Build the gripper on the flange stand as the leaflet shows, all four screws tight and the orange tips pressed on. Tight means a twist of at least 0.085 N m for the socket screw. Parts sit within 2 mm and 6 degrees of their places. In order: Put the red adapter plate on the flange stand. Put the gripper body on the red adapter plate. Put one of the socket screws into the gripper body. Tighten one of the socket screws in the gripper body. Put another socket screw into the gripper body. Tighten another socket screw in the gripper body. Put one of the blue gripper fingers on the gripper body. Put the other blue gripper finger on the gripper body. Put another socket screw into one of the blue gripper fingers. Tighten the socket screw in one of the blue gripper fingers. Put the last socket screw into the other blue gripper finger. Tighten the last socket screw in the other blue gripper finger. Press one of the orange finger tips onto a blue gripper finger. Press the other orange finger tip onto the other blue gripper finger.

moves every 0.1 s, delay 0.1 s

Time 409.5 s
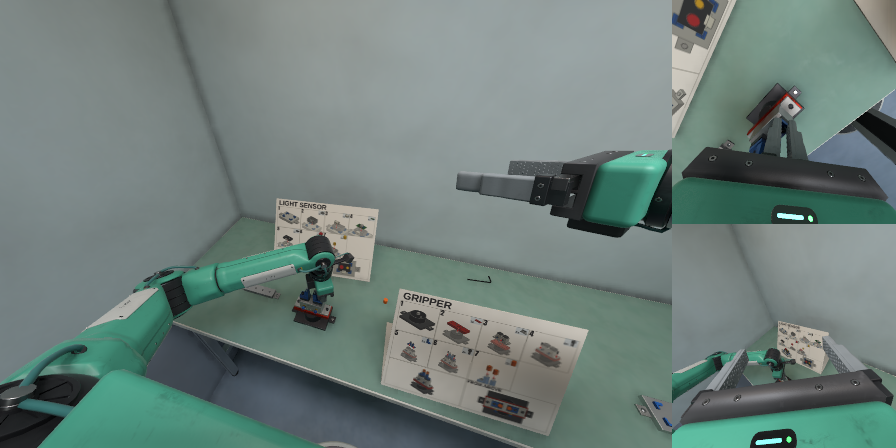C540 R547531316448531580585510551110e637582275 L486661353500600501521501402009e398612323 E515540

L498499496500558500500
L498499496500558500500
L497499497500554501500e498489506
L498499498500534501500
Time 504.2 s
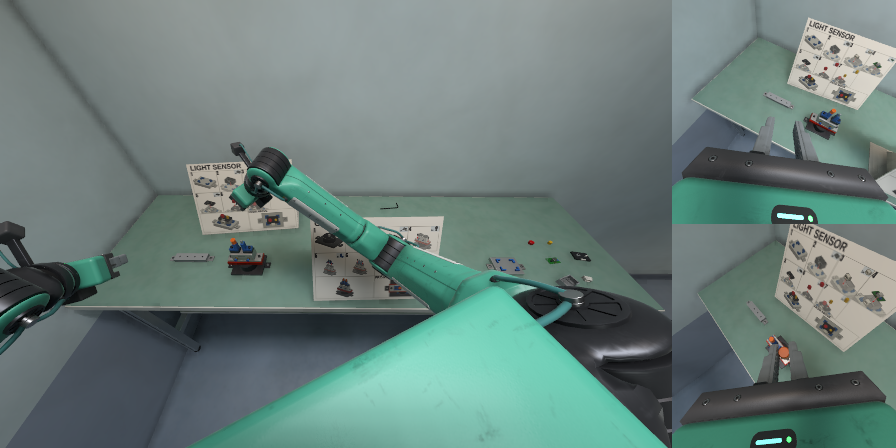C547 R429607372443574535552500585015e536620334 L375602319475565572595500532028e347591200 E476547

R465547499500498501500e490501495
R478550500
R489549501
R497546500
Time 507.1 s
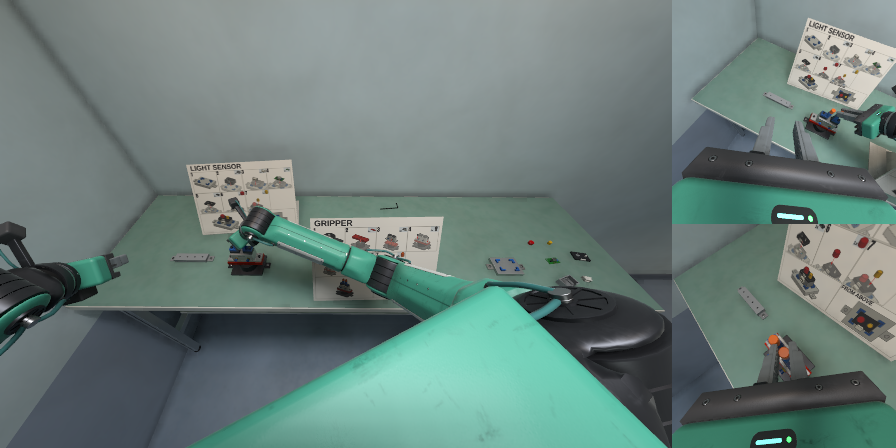C547 R415647373442573536552501585015e533629325 L375602319475565572595500532028e347591200 E476547

R501506499
R501507499
R501509499
R501510499
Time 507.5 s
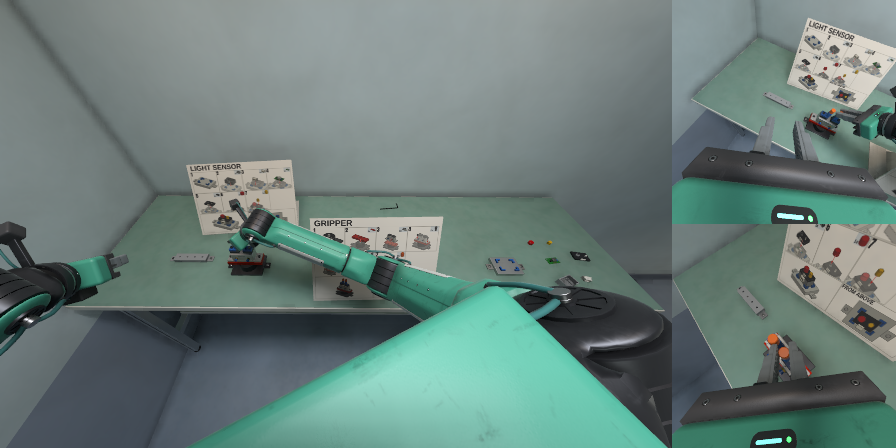C547 R415648373441572536552500585015e533630324 L375602319475565572595500532028e347591201 E476547

hold
R501507499
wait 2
R501504499
R501502499
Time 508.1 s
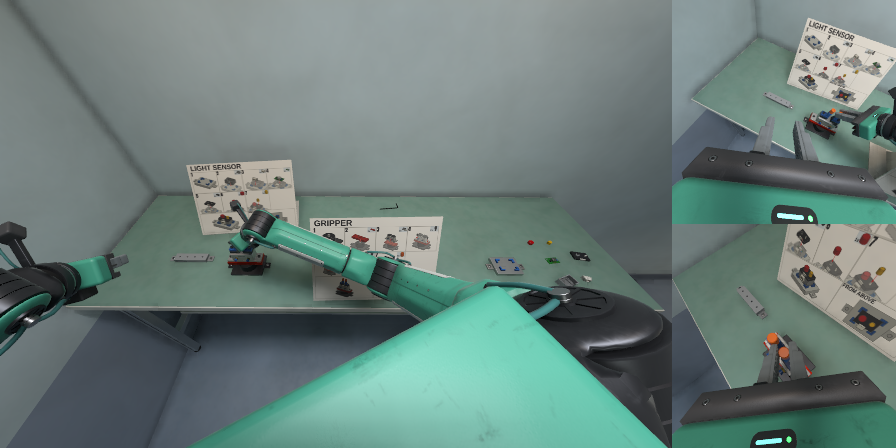C547 R414649373441572536552500585015e533630324 L375602319475565572595500532028e347591201 E476547

R501499499
R501498499
hold
hold
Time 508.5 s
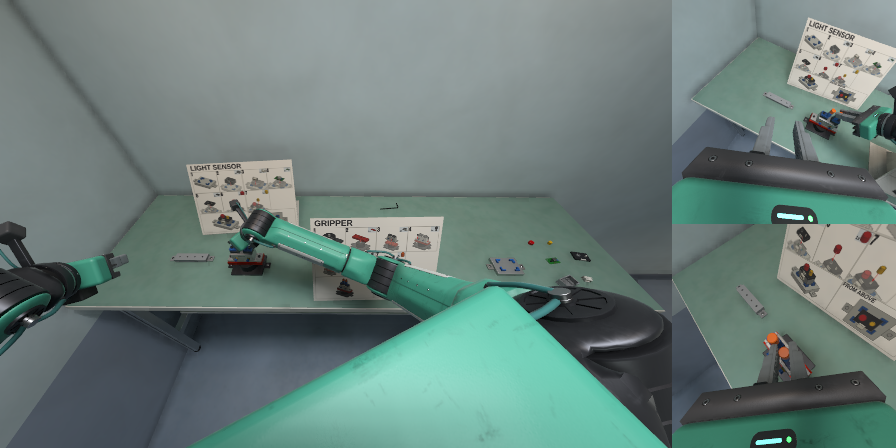C547 R415649372442573535552501585015e533629324 L375602319475565572595500532028e347591200 E476547

hold
R501497499501500501514
R501497499501500501513
R502499500500500500500
R502500500
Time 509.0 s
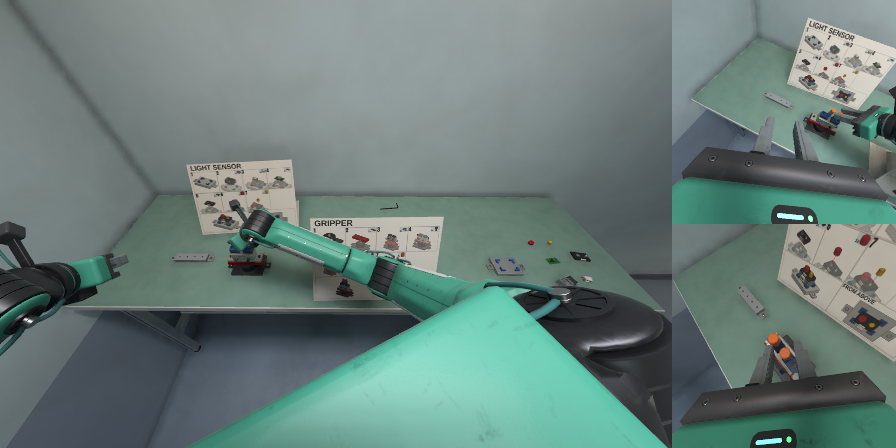C547 R415649372441573536552500585028e533630324 L375602319475565572595500532028e347591200 E476547

hold
hold
hold
R503493498
R505487497
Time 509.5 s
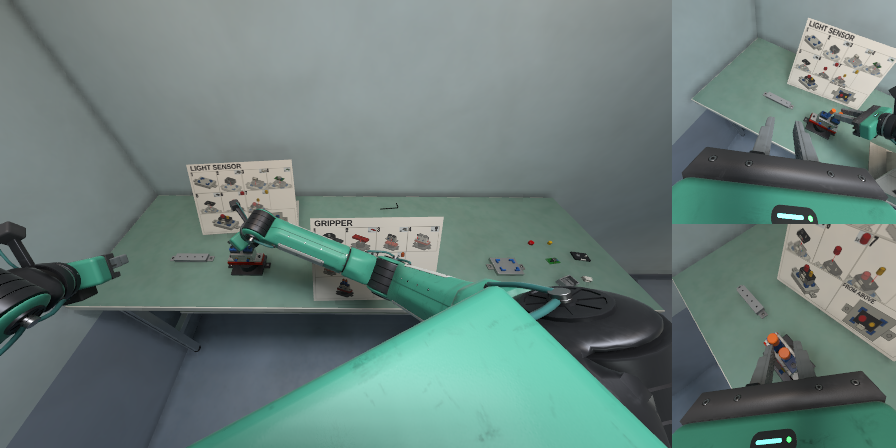C547 R415649372442573536552500585028e533629324 L375602319475565572595500532028e347591200 E476547

R508479496
R510473494
R513467492e504497505
R516463491
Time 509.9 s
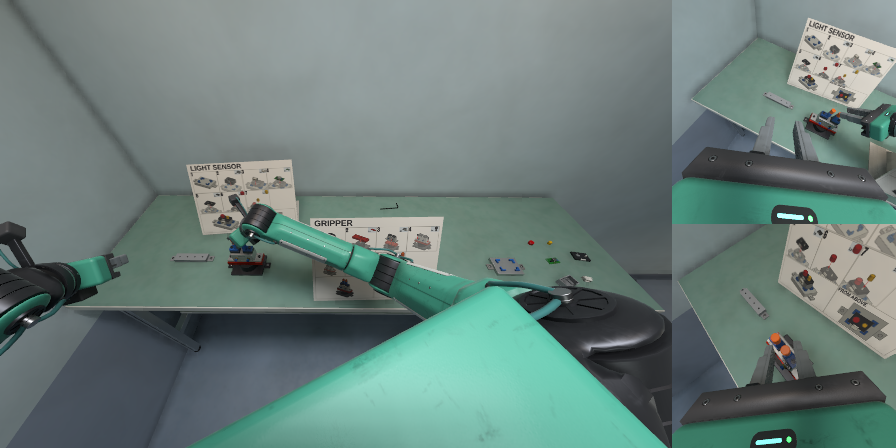C547 R417641371441573536552500585028e535628326 L375602319475565572595500532028e347591200 E476547

R518459490
R518458490
R515467491
R511477494
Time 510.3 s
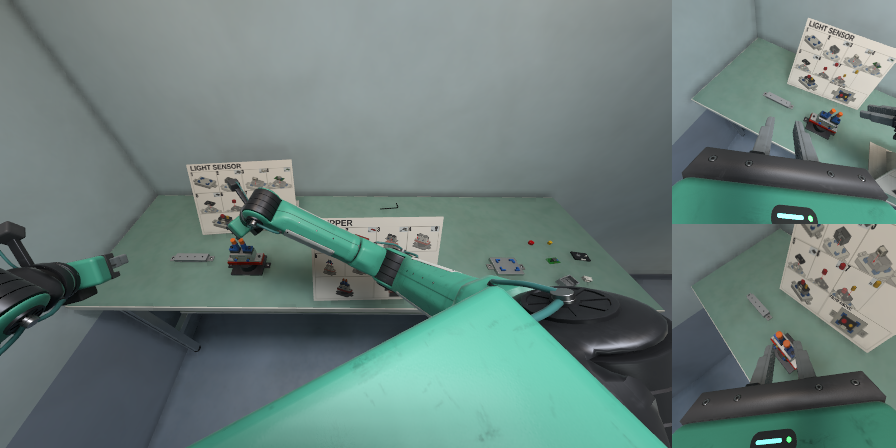C547 R424625367441573536552500585028e538626329 L375602319475565572595500532028e347591200 E476547

R506488497
hold
hold
hold
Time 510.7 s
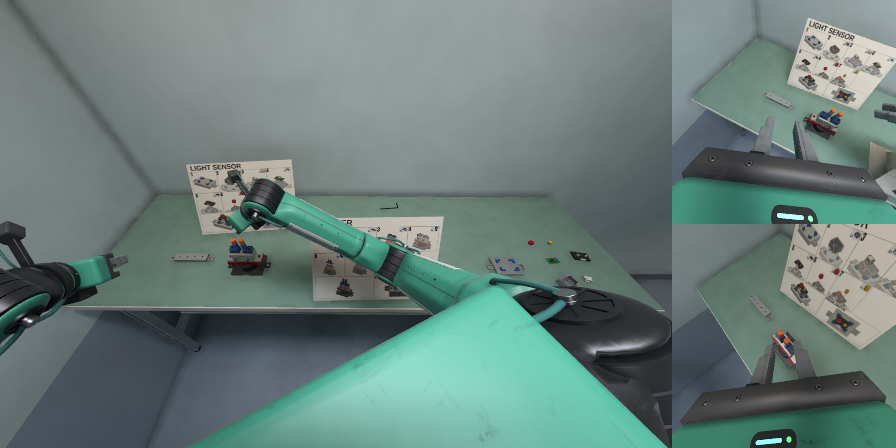C547 R427619365442573536552500585028e538625331 L375602319475565572595500532028e347591200 E476547

hold
hold
hold
hold
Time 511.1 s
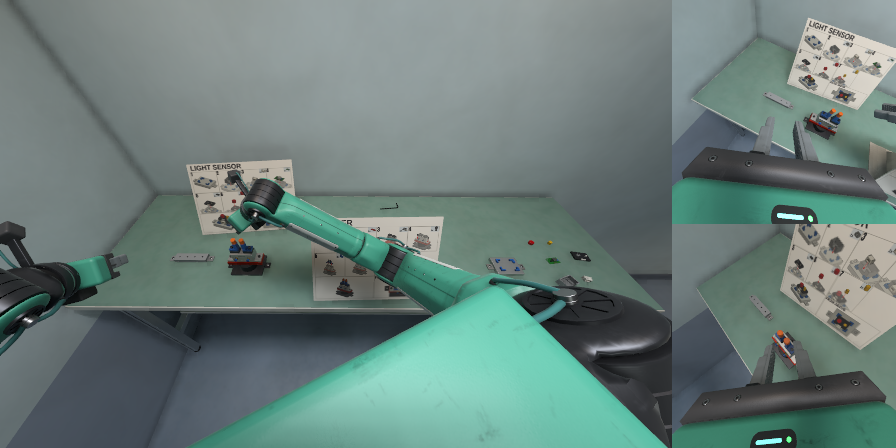C547 R427619365442573536552500585028e538625331 L375602319475565572595500532028e347591200 E476547

hold
hold
hold
hold
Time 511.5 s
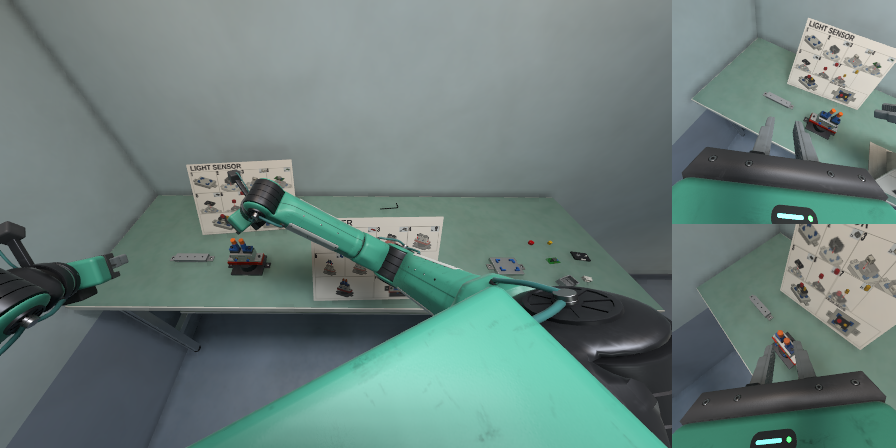C547 R427619365442573536552500585028e538625331 L375602319475565572595500532028e347591200 E476547

done
